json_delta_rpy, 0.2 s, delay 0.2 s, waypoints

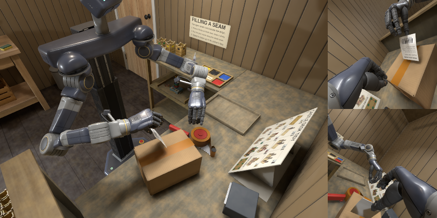R 465 -119 306, 27 62 -74, 31 67 67, 42, tips 15 -5 125, 24 50 125, 6 53 125, -10 40 66, -21 39 59. L 537 30 241, 18 -33 -93, -46 80 -37, 0, tips 15 -37 125, 21 -50 125, 4 -51 126, -13 -51 122, -28 -90 109. Base. Camera 834 -491 862, -49 55 -67, 77 64 -3

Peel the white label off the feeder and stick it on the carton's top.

{"right": {"position": {"x": 12.8, "y": 23.7, "z": -15.0}, "rotation": {"roll": 1.0, "pitch": -0.3, "yaw": 0.2}, "grip": 0.17, "thumb": {"thumb_x": -0.1, "thumb_y": 18.6, "thumb_z": 2.4}, "index": {"index_x": -2.1, "index_y": -6.9, "index_z": -3.2}, "middle": {"middle_x": 0.0, "middle_y": -5.9, "middle_z": -3.0}, "ring": {"ring_x": 0.0, "ring_y": 0.0, "ring_z": -5.1}, "little": {"little_x": 0.8, "little_y": 0.5, "little_z": -3.4}}, "left": {"position": {"x": 0.0, "y": 0.0, "z": -10.0}, "rotation": {"roll": 0.4, "pitch": -0.2, "yaw": 0.1}, "thumb": {"thumb_x": 0.7, "thumb_y": -12.6, "thumb_z": -4.1}, "index": {"index_x": -0.4, "index_y": 5.7, "index_z": -2.2}, "middle": {"middle_x": 0.0, "middle_y": 3.6, "middle_z": -2.1}, "ring": {"ring_x": 0.0, "ring_y": -0.3, "ring_z": -0.1}, "little": {"little_x": 0.5, "little_y": -0.1, "little_z": 0.0}}, "base": {"forward": 0.3, "left": 0.0, "turn_left": 0.1}}
